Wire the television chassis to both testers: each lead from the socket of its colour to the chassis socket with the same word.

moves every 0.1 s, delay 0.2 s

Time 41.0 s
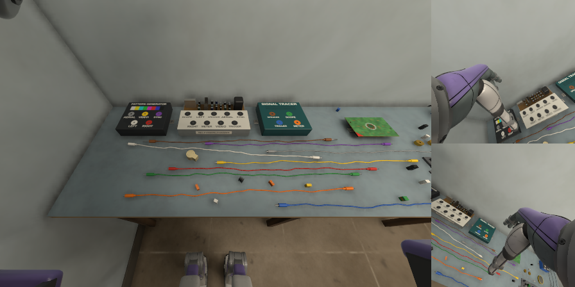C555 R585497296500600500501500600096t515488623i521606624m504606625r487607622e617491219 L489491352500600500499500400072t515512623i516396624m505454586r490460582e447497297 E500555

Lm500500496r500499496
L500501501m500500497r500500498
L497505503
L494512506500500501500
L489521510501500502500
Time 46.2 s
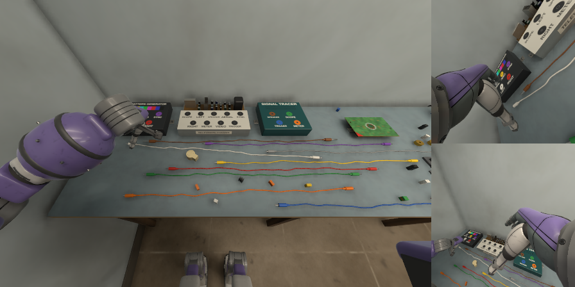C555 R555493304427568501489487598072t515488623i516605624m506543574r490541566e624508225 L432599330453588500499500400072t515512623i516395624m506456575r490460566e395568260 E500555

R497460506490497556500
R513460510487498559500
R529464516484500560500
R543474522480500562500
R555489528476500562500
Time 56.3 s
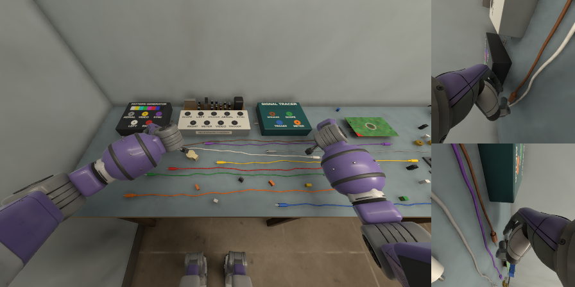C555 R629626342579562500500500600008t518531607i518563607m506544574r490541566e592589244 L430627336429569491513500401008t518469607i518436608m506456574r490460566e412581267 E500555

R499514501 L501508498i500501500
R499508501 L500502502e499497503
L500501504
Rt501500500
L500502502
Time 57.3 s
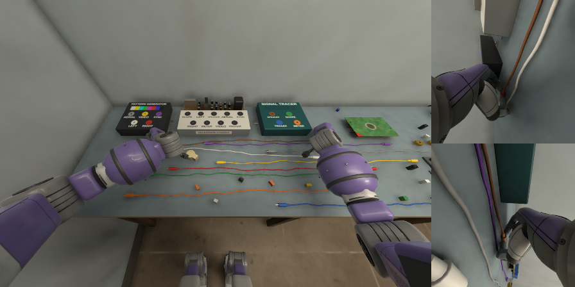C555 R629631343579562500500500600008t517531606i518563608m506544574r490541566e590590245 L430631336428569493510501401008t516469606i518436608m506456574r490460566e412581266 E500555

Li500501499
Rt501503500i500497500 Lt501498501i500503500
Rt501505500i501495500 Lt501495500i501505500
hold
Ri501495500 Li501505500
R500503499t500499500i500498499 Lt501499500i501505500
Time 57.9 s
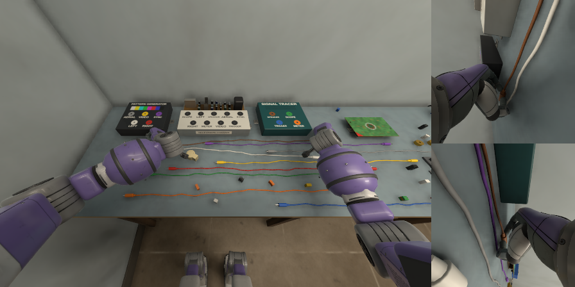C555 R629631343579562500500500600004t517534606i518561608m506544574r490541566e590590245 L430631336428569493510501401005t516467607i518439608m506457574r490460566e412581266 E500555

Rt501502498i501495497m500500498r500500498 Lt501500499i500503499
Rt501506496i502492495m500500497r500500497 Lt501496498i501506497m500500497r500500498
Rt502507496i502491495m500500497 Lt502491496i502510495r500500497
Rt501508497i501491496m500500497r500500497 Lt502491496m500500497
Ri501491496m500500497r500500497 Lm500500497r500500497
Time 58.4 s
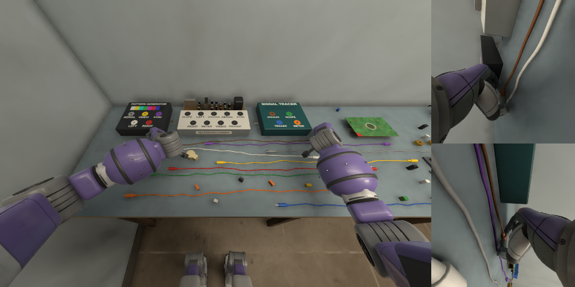C555 R629631343579562500500499600003t518535605i519560607m506544572r490541564e590590245 L430631336428569493510501401002t517466606i518441608m506456573r490460565e412581266 E500555

R500502499m500500497 Lm500500497r500500497
Rm500500497r500500497 Lm500500497
Rm500500497 Li501510495m500500497r500500497
R500499499 L500500498m500500497
R500493499m500500497r500501498 L501494498
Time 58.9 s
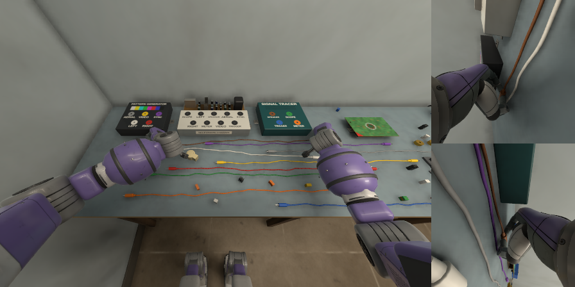C555 R629631343579562500500500600002t517535606i518560608m506544567r490541559e590590245 L430631336428569493510501401002t517466606i519441608m506456568r490460560e412581266 E500555

R499482497 L502482497m500500497r500499497
R498470495t500505497i501494497m500501498r500501498 L503471496t500494497i501507497
R497462494500501500500t500502498i501496498m500501498r500501499 L503462495t500496498i501505498m500499498
R497456496m500501499r500501499 L502456496r500498499
R498455498 L502454498
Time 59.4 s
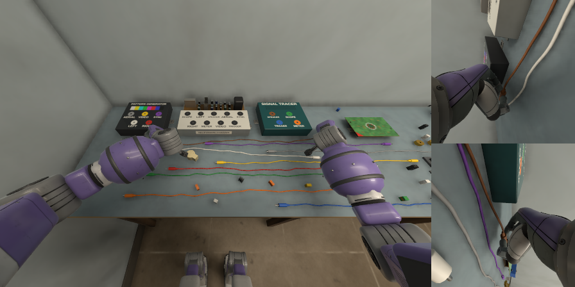C555 R628620341579562500500500600003t517534606i518559608m506545563r490542557e594589243 L431620334428569493510501400002t518466606i518441608m507456564r490459556e410579267 E500555

R500458499t501503499 L501459499t500494497i501506497e494485510
R500474500t500503499 L500474500t500493497i501507497e496489508
R500489500 Lt500496498i501505498
L500500500499500500500t501495497i501506497
Rm500500501 Lt501496498i501505498
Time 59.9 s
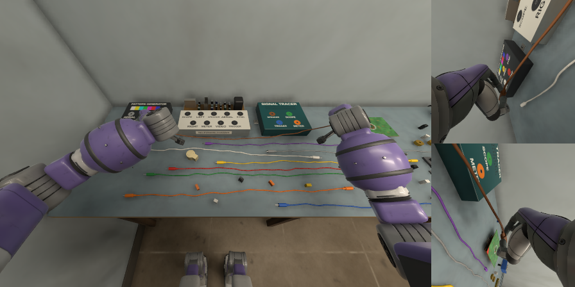C555 R627604340579562499501500600003t518534606i519559608m506545563r490543556e598585244 L432604334428569493510500401003t517466606i518442608m506455563r490457556e407573270 E500555

hold
hold
hold
hold
hold
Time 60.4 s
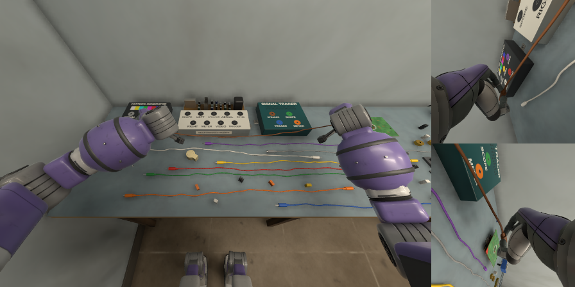C555 R628604340579562499501500600003t517534606i519559608m506545564r490543556e597585244 L432604334428569493510500400003t518467606i518442608m506455563r490457556e407573270 E500555

hold
hold
hold
hold
hold
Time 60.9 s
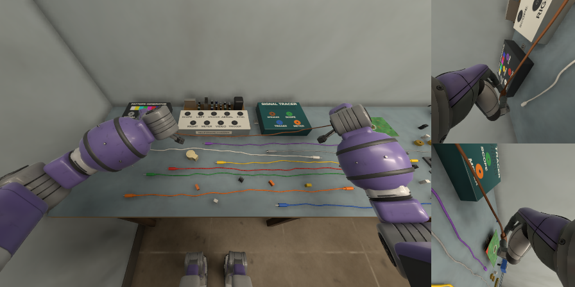C555 R628604340579562499501500600003t517534606i519559608m506545564r490543556e597585244 L432604334428569493510500400003t518467606i518442608m506455563r490457556e407573270 E500555

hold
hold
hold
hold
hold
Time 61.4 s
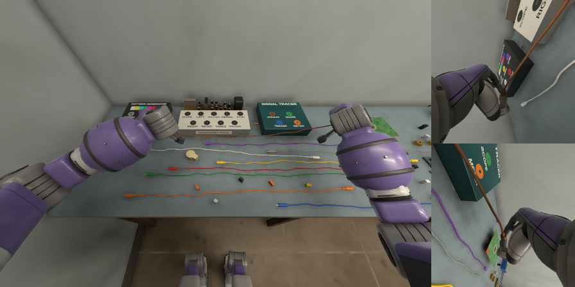C555 R628604340579562499501500600003t517534606i519559608m506545564r490543556e597585244 L432604334428569493510500400003t518467606i518442608m506455563r490457556e407573270 E500555

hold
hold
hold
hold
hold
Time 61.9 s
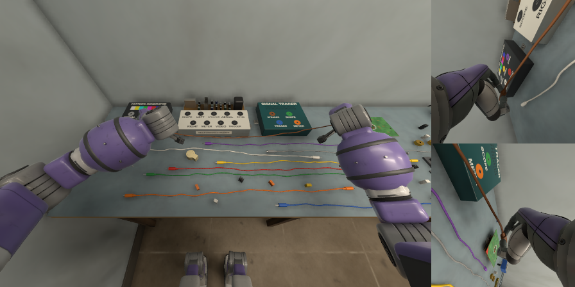C555 R628604340579562499501500600003t517534606i519559608m506545564r490543556e597585244 L432604334428569493510500400003t518467606i518442608m506455563r490457556e407573270 E500555

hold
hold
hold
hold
R495497493501500507500 L506497495500501493500
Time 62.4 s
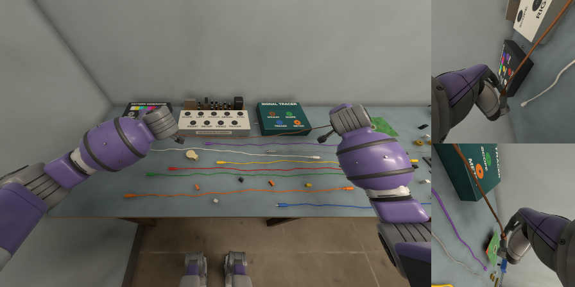C555 R628604340579562499501500600003t517534606i519559608m506545564r490543556e597585244 L432604334428569493510500400003t518467606i518442608m506455563r490457556e407573270 E500555

R489495485501501515500 L513494489499503486500
R483491477502502522500 L519491484499504480500
R480490472502502526500t501503499 L523491481499504476500t500495498i501505497
R478490471503502528500t501504498i501495497 L526491481499504474500t500494497i501506496
R476491472503502529500t501505498i501494497m500500499 L527491481499505473500t500493497i501507496
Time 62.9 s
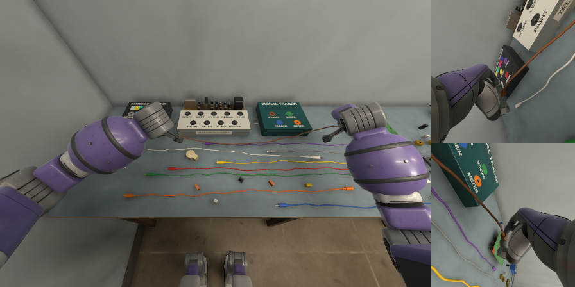C555 R622602334563578500503498600003t517534606i519559608m506545564r490543556e599586238 L438602329445583495505497400003t518467606i518442608m506455563r490457556e404574266 E500555

R473492474504502529500t501506498i501493497 L531492483501506473500t500492496
R470493477506501528500t501507497i501492496 L535493484502506474500t500493497m500499499e494506483
R465495479508500528500t501509496 L541495486504506475500t500494498i501506497e498509484
R461497482509500528500r500501500 L545496489506507475500t500495498i501505497
R458498487511499526500i502491496 L549498491508507476500t500494497i501506496
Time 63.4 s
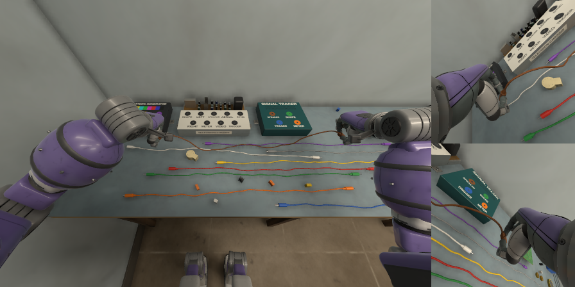C555 R606598321518598508507491599003t518534606i518559608m506545563r490543556e593591228 L456598320488599499494498400003t518466606i518442608m506455563r490457556e401577257 E500555

R455499490512499526500 L552498494509507477500t501493497i502507496
R454500496512498525500 L553499499509507477500t501492496
R454501504511499525500i501492496 L553500506508508477500t501491496i502509495
R462501520506499523500t500507497i500493496 L544502522503507479500t501490495
R470502535501499520500t500504499i500496498 L534503538498505481500
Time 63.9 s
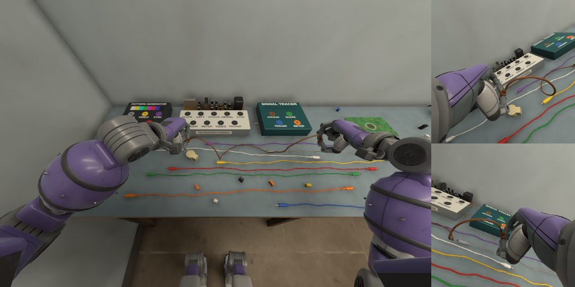C555 R579597318469591529514474595003t518534606i519558608m506545563r490544556e576601221 L486597318533594512483518403003t518466606i519442608m506454562r490457556e408588250 E500555

R481503549496499516500t500505498 L522503551494504485500
R489503556492500512500 L512504558491503489500
R494502559490500509500t500506497i501495497e504486563 L506503561489502491500
R496503560490500508500t500507497i501493497e501481563 L504503561489502492500
R497504559490500508500t501508496i502493496 L504504561490502493500
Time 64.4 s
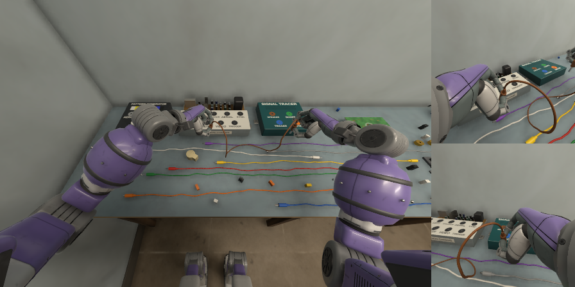C555 R569598338447581524519483597003t518534606i518559608m506545563r490544556e573599244 L498598339554584501481513403003t518466606i519442608m506454562r490457556e420587265 E500555

R498506558492500506500t501509496i502492495 L503506560491502494500
R500510555495500503500t501510495i502491494 L502511556494501496500
R501514549498500501500 L500514550
R501519533499501500500i501491495 L499519534499500500500
R501522516 L498521518
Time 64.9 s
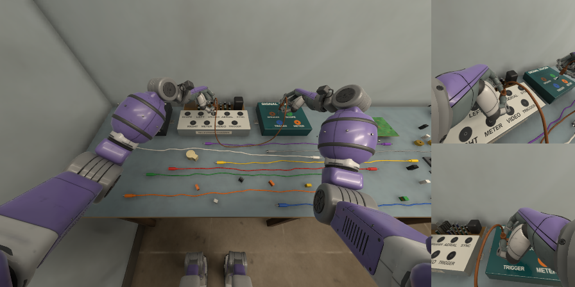C555 R567602369437577512518499598003t518534606i519559608m506545563r490544556e573585270 L501602369563576486478500402003t518466606i519442608m506454562r490457556e435576284 E500555

R501516505 L498516506
R501506501t501508496i501492495
Rt501505498i501495497 L500501500t501492496i501508495
Rt501504498 Lt501495498i500506497
Lt501496498i500505497
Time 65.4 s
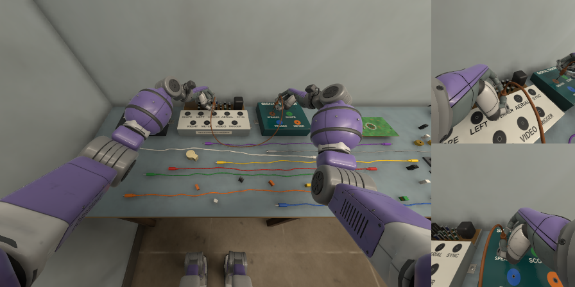C555 R568608373437577513519499598003t518534606i518559608m506545563r490544556e572583273 L501608374563576486478500402003t518466606i519442608m506454562r490457556e440574287 E500555

Rt500504498m500500501r500499500 Lm500501501
Ri501496498
L500500500500500499500
R500502500500500499500 L499501500499500495500
R499504500500500498500 L499504499499500492500
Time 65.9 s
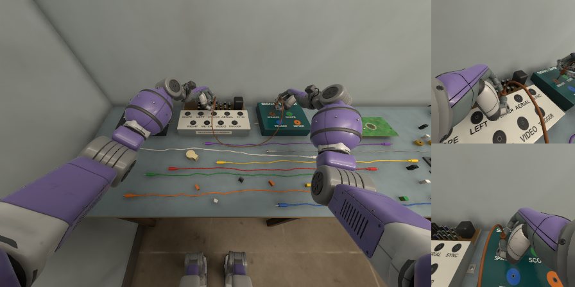C555 R568608373437577513519499598003t518534606i519559608m506545564r490543556e572584273 L501608374563576486478500402003t518467606i518442608m506455563r490457556e440574287 E500555

R499506500499500498500 L500506499499500494500
R500507500 L500508500
R501509500 L500508500
R500509500 L500509500
hold
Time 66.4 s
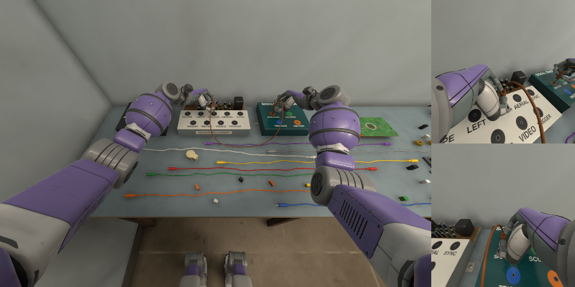C555 R568611373439578512519500598003t518534606i519559608m506545564r490543556e572584273 L501611374569571485478500402003t518467606i518442608m506455563r490457556e441575286 E500555

R500501500
Lt500495498
Lt500494497i501506497
Lt500493497i501507497
hold
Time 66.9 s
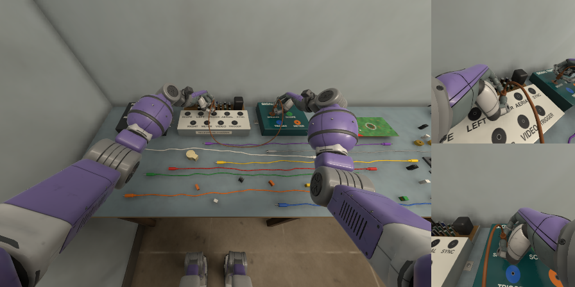C555 R568612373439578512519500598003t518534606i519559608m506545564r490543556e572584273 L501612374569571485478500402003t518467606i518442608m506455563r490457556e442575286 E500555

Lt500492497i501508496m500499499
Lt500491496
Lt500492497
Rt500502499i500498499 Lt500497499i501503499m500501500
Rt500499500i500501500 L500500500t500501500i500499500m500501501
hold
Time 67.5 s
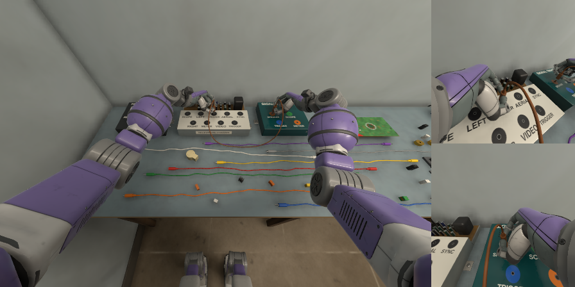C555 R568612373439578512519500598004t518534606i519559608m506545564r490543556e572584273 L501612374569571485478500402003t518466606i518442608m506455563r490457556e442575286 E500555

Rt500498500i500502500 Lt500502500i499498500
R500498500500500495500t500497501i500502500 L501498500502500505500t500503501i499498500
R499497500499500490500t500496501i500503500 L501496500503499511500t500505501i499496500
R499495500498500484500t500498500i499504500m500499502r500499502 L501494499505499518500t500503500i500497500
R499494500498501480500i499503500m500499505r500499505 L501494499506500523500i500497500m500500501r500501501
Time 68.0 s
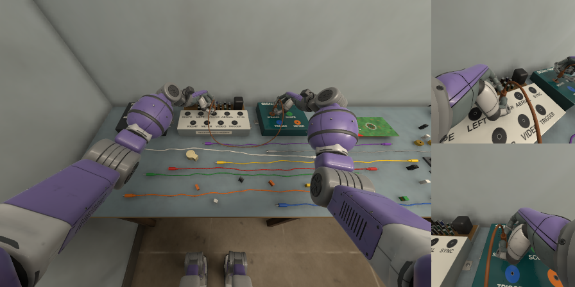C555 R568612373445582512519499598008t518530607i519562608m506545564r490543556e572584272 L501612374563576487478501402008t518470607i518439608m506455563r490457556e441575286 E500555

R498493500498501477500m500498507r500499505 L502494499507500526500t500499499m500501505r500502505
R498494499497501477500m500499507r500499506 L502494500507499526500m500501507r500501505
R498493500497500476500m500500505r500499505 L502494500507499526500m500501507r500501505e505488509
R498494500497500478500m500501503r500499504 L502494500507500525500m500500506r500501505
R498496500498500482500m500500502 L502495500506500521500r500501505
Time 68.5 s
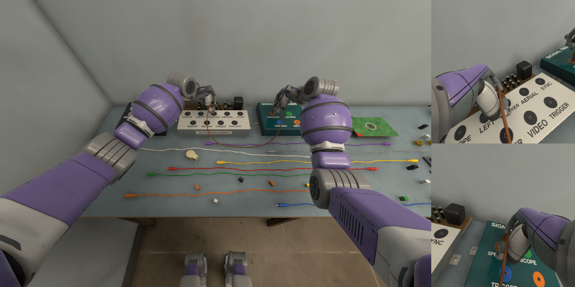C555 R569610373480598508520496598010t518530606i518565608m506543572r490541563e571584273 L500610374525597498479503402009t518471606i518436608m506457570r490458561e441571289 E500555

R499498499498500487500r500500501 L502498499504500516500
R500498500499500492500m500500501 L501498500503500510500m500500501
R500499500
hold
hold
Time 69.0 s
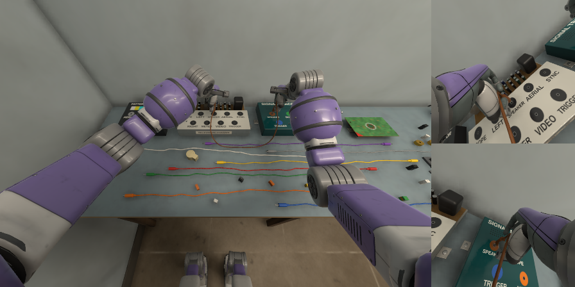C555 R569608373501600505519495598010t518530606i518565608m506543574r490540566e570583275 L500608374501600505478505403009t518471606i518436608m506457574r490459566e444568292 E500555

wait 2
R501500501t500504500i501495499 L500500497t499496500i500505500
R502500501t500505500 L499499496t499495500
R502500501i501495500 L499499497i500505500
Ri500495500 Li501506500
Ri500495500 Li501505500
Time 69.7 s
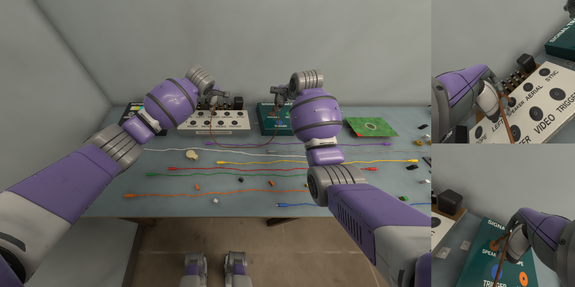C555 R569608373501600505519495598004t518533606i518561608m506543574r490540566e570583275 L500608373501600505478505403004t517467606i518440608m507457574r490459566e443569291 E500555

Rt500501500i500495500 Lt500499500i501506500
R500501500t500502500i501495500 L499501501t500498500i500506499
R500503500t500503500i501495500 L499503503t500497500i500501499
R500509500t500499500i500499500 L499509503t501497498i501505497
R500514499t501509495i502491495m500500498r500500499 L499515502t502487493i503513492m500500498r500500498
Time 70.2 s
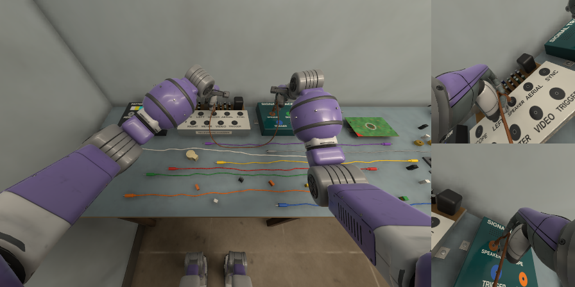C555 R570609373501600505519495598000t518536607i519554608m506543574r490540566e570583275 L499608374501600505478506403000t517465607i519446608m507457574r490459566e443569291 E500555

R500517499t502518489i503484488m500500497r500500497 L498518500t503480487i504520486m500500497r500500497
R499517499t504524484i504478483m500500497 L499518499t503477485i505522484m500500497
R498518498t504523485i501479484m500500497r500500497 L498519498m500500497r500500497
R499517498i503478483m500500497r500500497 L498521498m500500497r500500497
R499516497i505478483m500500497 L498521498m500500497
